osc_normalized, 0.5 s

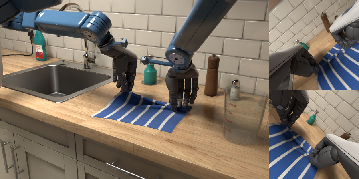R 682 -347 933, 5 1 -100, 92 38 5, 0, tips 21 54 178, 30 73 179, 6 72 178, -18 71 173, -39 73 155. L 647 -151 977, 2 0 -100, -100 3 -2, 0, tips 23 -62 177, 32 -77 180, 7 -72 179, -18 -70 173, -39 -73 155. Camera -228 -779 1347, 78 52 -33, 56 -83 0

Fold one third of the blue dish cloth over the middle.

[0.023, -0.003, 0.105, -0.014, 0.054, 0.001, 1.00, 0.024, 0.166, -0.089, -0.011, -0.093, -0.047, 0.006, -0.043, -0.024, 0.000, 0.000, 0.000, 0.000, 0.000, 0.000, 0.002, 0.000, -0.001, 0.000, 0.000, 0.000, 1.00, 0.000, 0.000, 0.000, 0.000, 0.000, 0.000, 0.000, 0.000, 0.000, 0.000, 0.000, 0.000, 0.000, 0.000, 0.000]
